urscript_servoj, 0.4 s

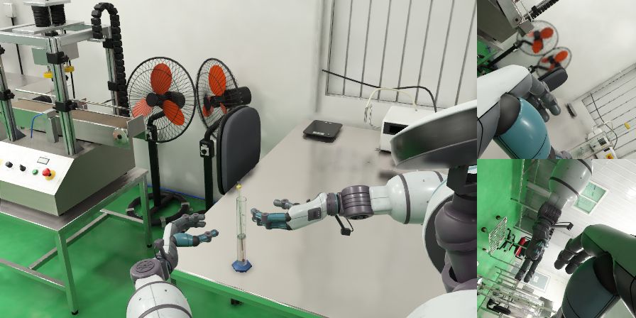R joints -25 67 34 127 20 3 -37, 610 -453 248, 97 -21 -15, 22 97 4, 86, tips 22 6 153, 30 110 155, 6 114 154. L joints 83 -1 -66 49 146 -42 -9, 777 -372 190, -56 -83 0, -83 56 0, 60, tips 21 -18 153, 30 -98 155, 5 -98 154. Torso joints 440. Camera 168 636 957, 40 -81 -42, -90 -44 -1
servoj([-0.4306, 1.1726, 0.5893, 2.2210, 0.3541, 0.0454, -0.6426]) # right
rq_move(71) # right
set_thumb([0.022, 0.006, 0.153]) # right
set_index([0.030, 0.110, 0.155]) # right
set_middle([0.006, 0.114, 0.154]) # right
servoj([1.4513, -0.0258, -1.1510, 0.8532, 2.5429, -0.7328, -0.1495]) # left
rq_move(126) # left
set_thumb([0.021, -0.018, 0.153]) # left
set_index([0.030, -0.098, 0.155]) # left
set_middle([0.005, -0.098, 0.154]) # left
set_torso([0.440])

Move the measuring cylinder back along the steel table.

servoj([-0.3276, 1.1603, 0.4272, 2.1212, 0.2959, 0.1839, -0.7045]) # right
rq_move(120) # right
set_thumb([0.022, 0.016, 0.153]) # right
set_index([0.030, 0.098, 0.155]) # right
set_middle([0.006, 0.102, 0.154]) # right
servoj([1.4511, -0.0262, -1.1505, 0.8524, 2.5430, -0.7336, -0.1499]) # left
rq_move(127) # left
set_thumb([0.022, -0.018, 0.153]) # left
